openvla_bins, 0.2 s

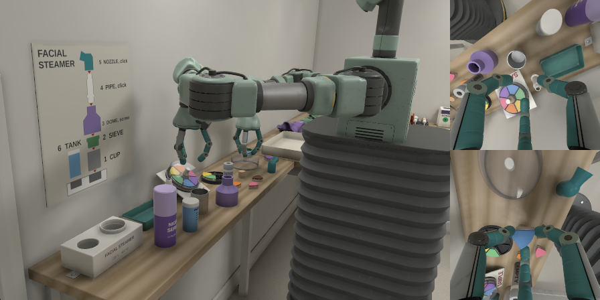R 82 6 1458, -3 96 28, 72 22 -66, 37, tips 0 -28 147, 23 13 146, -22 13 146. L -104 20 1120, -4 96 27, -44 23 -87, 48, tips 0 32 146, 28 -16 146, -27 -16 146. Base. Camera 502, 4 -96 -28

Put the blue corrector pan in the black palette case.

97 136 101 128 143 132 41 128 128 128 128 128 128 128 128 128 128 128 128 128 128 128 86 128 128 128 128 128 128 128 128 128 128 128 128
